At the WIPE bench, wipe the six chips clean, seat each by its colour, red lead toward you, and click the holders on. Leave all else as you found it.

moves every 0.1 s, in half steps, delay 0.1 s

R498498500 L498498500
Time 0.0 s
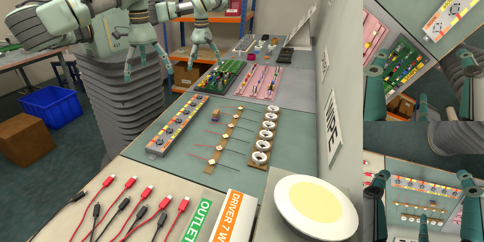C534 R466565424500600500569500572142t500418647i571541647m429541647e407522390 L518582487500600500431500427142t500582647i571459647m429459647e546527551

B501498500
B505491499
B510482498
B515472497
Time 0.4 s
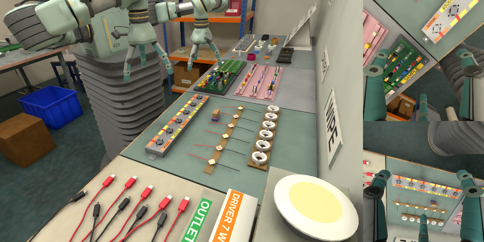C534 R465564421500600500569501572142t500418647i571541647m429541647e406522386 L517582484500600499431499428142t500582647i571459647m429459647e545527546

B519464497
B524456496
B527450495
B529445494
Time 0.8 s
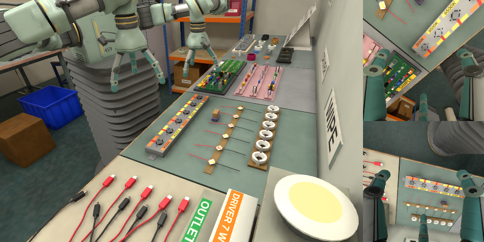C534 R458565400500600500570500571142t500418647i571541647m429541647e398522367 L511582462500600500430500428142t500582647i571459647m429459647e540527525

B531442494
L497496503 B533440494
B533439494
B532439494
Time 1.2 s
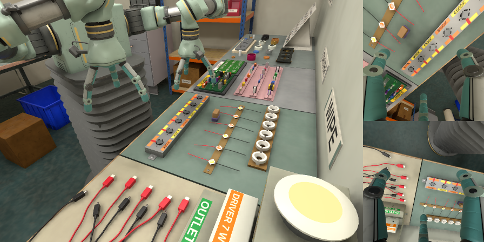C534 R449565371500600500571500570142t500418647i571541647m429541647e389522340 L502582433500600500429500430142t500582647i571459647m429459647e532527496

B531441494
B530445495
B527450495
B524456496
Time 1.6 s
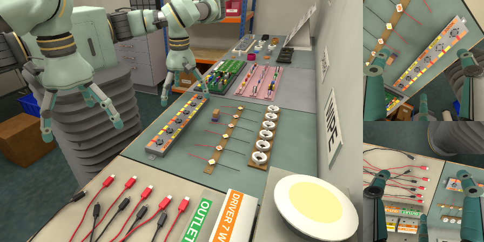C534 R439565344500600501572500569142t500418647i571541647m429541647e378522314 L493582405500600500428500431142t500582647i571459647m429459647e525527468

B520463496
B516471497
B511480498
B506489499
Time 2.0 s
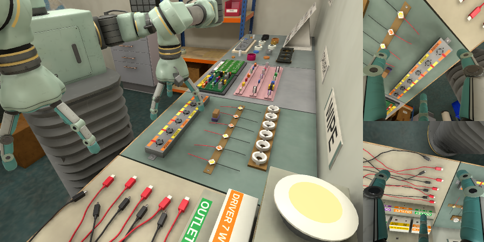C534 R433565330500600501573500568142t500418647i571541647m429541647e373522300 L488582390500600500427500431142t500582647i571459647m429459647e520527453

hold
hold
hold
hold
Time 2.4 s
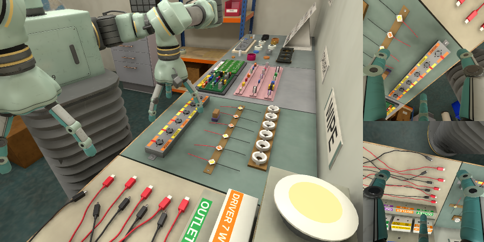C534 R433565330500600500573500568142t500418647i571541647m429541647e372522299 L489582390500600500427500431142t500582647i571459647m429459647e520527452

R497500497
hold
hold
hold
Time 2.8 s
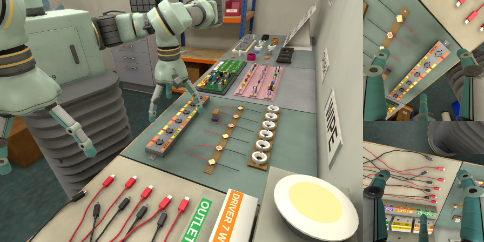C534 R433565329500600500573500568142t500418647i571541647m429541647e372522299 L488582389500600500427500432142t500582647i571459647m429459647e520527452

hold
L503498505500506500500t500492500i493504500m507504500
R498498500 L508498510500512500500t500488500i489506500m511506500
L519498520500516500500t500489500i490506500m510506500
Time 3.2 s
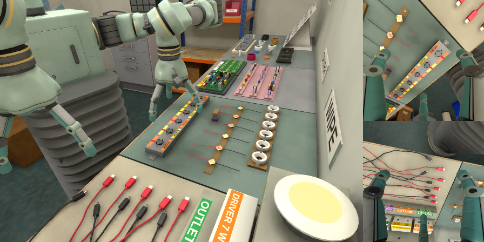C534 R433565330500600500573500568142t500418647i571541647m429541647e372522299 L489582390500600500426500433134t500575647i565463647m435463647e520527452

L527498531500518500500t500491500i491505500m509505500
L540498544500520500500t500494500i490506500m510506500
L549498555500520500500t500495500i490506500m510506500
L559496563500520500500t500495500i491505500m509505500
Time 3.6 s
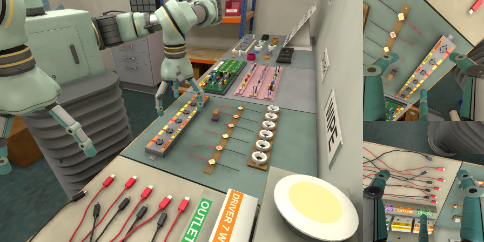C534 R433565330500600500573500568142t500418647i571541647m429541647e372522299 L494582395500600500419500441109t500565647i553469647m447469647e520527460

L564496568500518500500t500493500i490506500m510506500
L569498571500518500500t500492500i490506500m510506500
L569498571500520498500t500492500i490506500m510506500
L571498572500520498500t500492500i490506500m510506500
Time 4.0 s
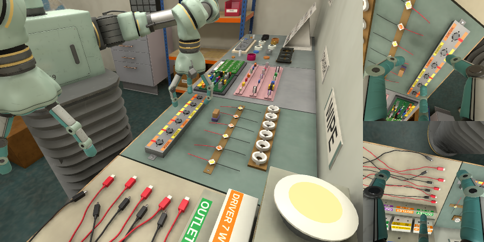C534 R433565330500600500573500568142t500418647i571541647m429541647e372522299 L505582406500600500414500450086t500557647i542476647m458476647e519527475

L569498573500520498500t500492500i490506500m510506500
L569498573500520500500t500491500i489506500m511506500
L569502571500520500500t500491500i489506500m511506500
L564510566502520500500t500488500i494504500m506504500
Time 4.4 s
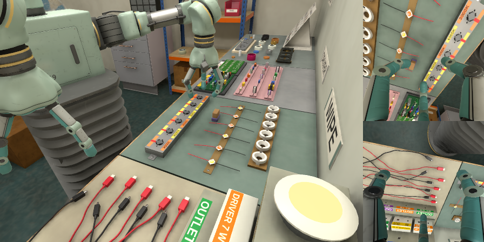C534 R433565330500600500573500568142t500418647i571541647m429541647e372522299 L516583417500600499409499459061t500547647i530483647m470483647e517528487

L558520559502518500500t500488500i495503500m505503500
L546534551502518498500t500487500i496502500m504502500
L538546541500520498500t500497499i497501499m503501499
L525556529500520500500t500492497i487507495m513507495
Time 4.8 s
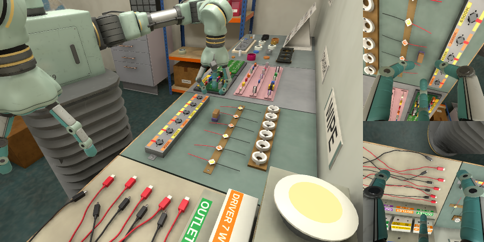C534 R433565330500600500573500568142t500418647i571541647m429541647e372522299 L524586424500600500405500467045t500533647i525485647m475485647e515529493

L516560519500520500500t500496500i499501500m501501500
L508562510500520500500t500491498i491505497m509505497
L503560505500520498500t500483494i483510491m517510491
L498558502500520498500t500499500i501500500m499500500
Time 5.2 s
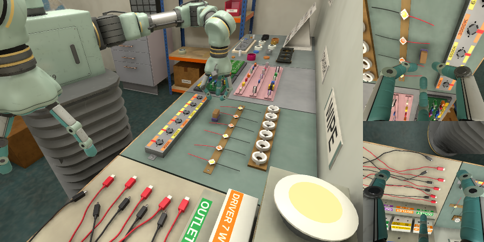C534 R434565330500600500573500568142t500418647i571541647m429541647e372522299 L527597427500600500402500479023t500524644i515491643m485491643e514534497

L498554502500518498500t500504502i509495503m491495503
L496542501500518500500t500509504
L498530500500518500500t500504502
L496518501500514500500
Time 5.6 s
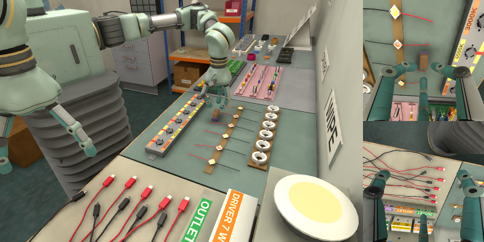C534 R433565330500600500573500568142t500418647i571541647m429541647e372522299 L527605428500600500401500489037t500527646i523487646m477487646e514536496

hold
hold
hold
hold
L498496498
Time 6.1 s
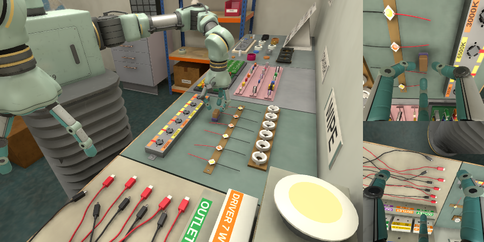C534 R433565330500600500573500568142t500418647i571541647m429541647e372522299 L527606428500600500400500493039t500528647i524486646m476486646e514537496

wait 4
L496494501
hold
L496494499
hold
hold
L496510501
L495522503
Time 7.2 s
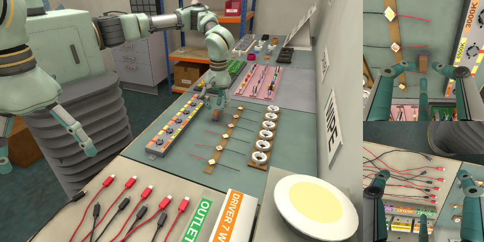C534 R433565330500600500573500568142t500418647i571541647m429541647e372522299 L527606427500600500400500493039t500528647i524486646m476486646e514537496

L495536503
L497538503
L498528500
hold
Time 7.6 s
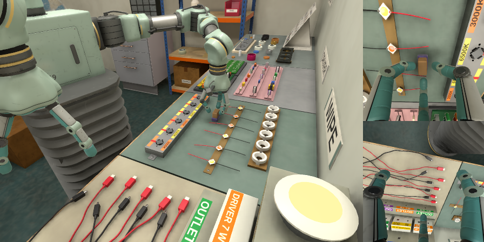C534 R433565330500600500573500568142t500418647i571541647m429541647e372522299 L527611428500600500400500493039t500528647i524486646m476486646e514539496

L498504500
hold
hold
hold
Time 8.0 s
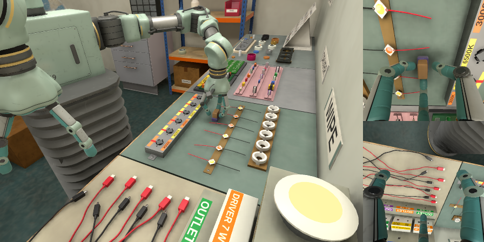C534 R433565330500600500573500568142t500418647i571541647m429541647e372522299 L527613428500600500400500493039t500528647i524486646m476486646e514539496

hold
Lt500496500i497501501m503501501
Lt500495500i497502501m503502501
Lt500495500i496502500m504502500
Lt500495500i495503500m505503500
Lt500495500i495503500m505503500
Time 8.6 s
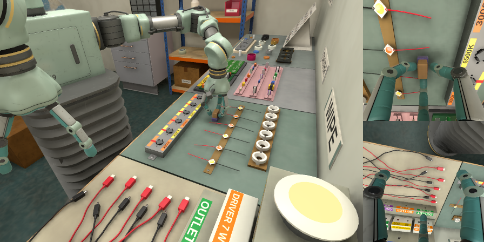C534 R433565330500600500573500568142t500418647i571541647m429541647e372522299 L527613428500600500400500493031t500523647i521488647m479488647e514539496

Lt500495500
Lt500495500i495503500m505503500
Lt500499500i499501500m505503500
Lt500499499i498502499m502501499
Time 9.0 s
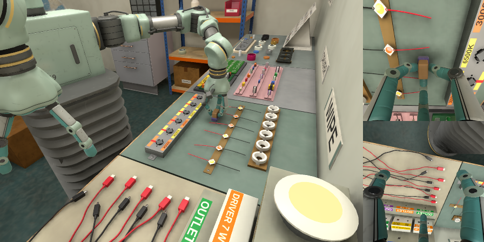C534 R433565330500600500573500568142t500418647i571541647m429541647e372522299 L527613428500600500400500493022t500519647i517490648m484491647e514539496

Lt500491496i488507494m511506494
Lt500482491i478513486m518511487
Lt500477488i473516481m524514483
Li476518482m519511487
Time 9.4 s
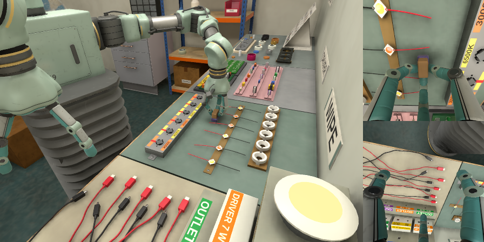C534 R433565330500600500573500568142t500418647i571541647m429541647e372522299 L527613428500600500400500493012t500516646i512489645m491496643e514539496

L496492501i479520483m515508490
L498486498i481521484m513506492
L497476497t500479488i482522484
L496466491i483523484
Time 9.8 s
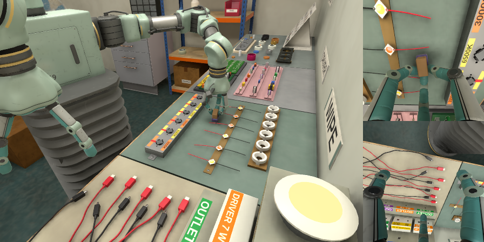C534 R434565330500600500573500568142t500418647i571541647m429541647e372522299 L527611428500600500400500493010t500516646i510488645m493497642e514538496

L492458483
L490456472i483525484m513505493
L485460458500492500500
L484466444500482500500i484526484m512504494
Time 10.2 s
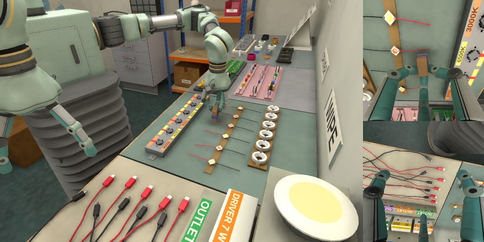C534 R433565330500600500573500568142t500418647i571541647m429541647e372522299 L526605424500600500400500492010t500516646i511489645m493497642e515537493

L479474433500468500500
L477482425500458500500i483526483m510503494e522492423
L476488419500452500500e521496420
L476494417500448500500e520500412
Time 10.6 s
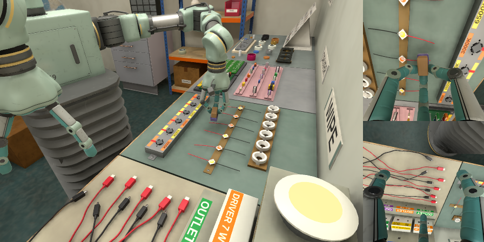C534 R433565330500600500573500568142t500418647i571541647m429541647e372522299 L523603413500600500404500473010t500516646i513490645m494497643e518535483

L475496415500448500500t500484491i489523488m502499499e517502410
L475496415500448500500t501485492i489522489m501499500
L475496415500448498500t501484491
L475498415500448498500t501481490i487521488m500499500
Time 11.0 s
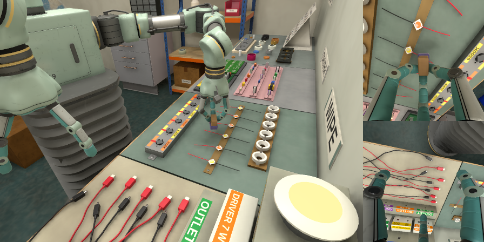C534 R433565330500600500573500568142t500418647i571541647m429541647e372522299 L520602400500600500415500448011t500517646i513491646m494495643e521535470

L475498415498448498500
L475498415498448500500
L475496415498448500500t501481490m500501501
L475496415500448500500
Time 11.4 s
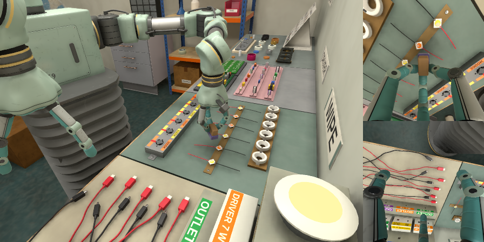C534 R433565330500600500573500568142t500418647i571541647m429541647e372522299 L516602387500600500433500426012t500517646i513491646m493495643e521537457

L476496417500448500500
L477498421500448498500
L479498431500448498500t501480489i486520487m499501499
L480498439500448498500
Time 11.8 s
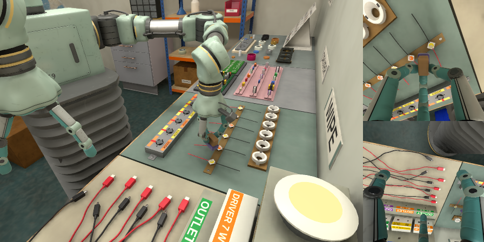C534 R433565329500600500573500568142t500418647i571541647m429541647e372522299 L513602375500600500456500410012t500517646i513491646m493495644e520539445

L485502452498448500500
L488510464498448500500t501481489
L491516477500448500500t500488494i492513494m505502497
L493520485500450500500
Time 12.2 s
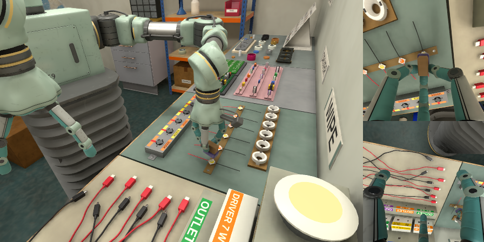C534 R433565330500600500573500568142t500418647i571541647m429541647e372522299 L511604368500600500482500402012t500517646i513490646m492496643e518541438

L496520493500456500500t501487494i492515493m502501499
L498520498500466500500t501485493i489517491m504502498
L498518500t501483491i486519489m506504496
L498518500t501483491
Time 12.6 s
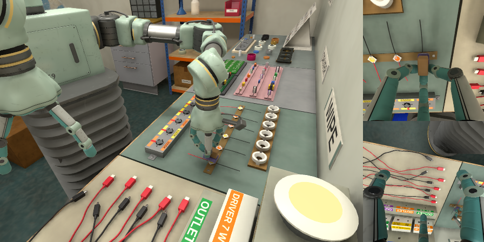C534 R433565330500600500573500568142t500418647i571541647m429541647e372522299 L511607367500600500502500400011t500517646i514490646m494497642e518545437

L498516500t501483491m506503496
L498514500500498500500t501483491i487519489m505503497
hold
L498504502
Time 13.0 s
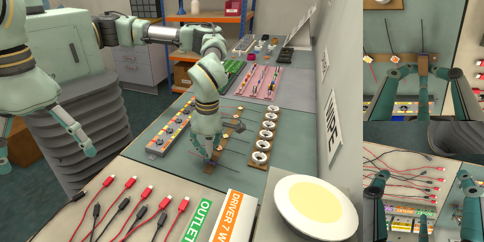C534 R433565330500600500573500568142t500418647i571541647m429541647e372522299 L511610367500600500504500400011t500517646i514490646m494497642e518546437

Lt501481490i486520488m506504496
Lt501479489i483522486m509505494
Lt501478487i481523483m511506492
L498500502500500500500t501477486i480523482m512507491
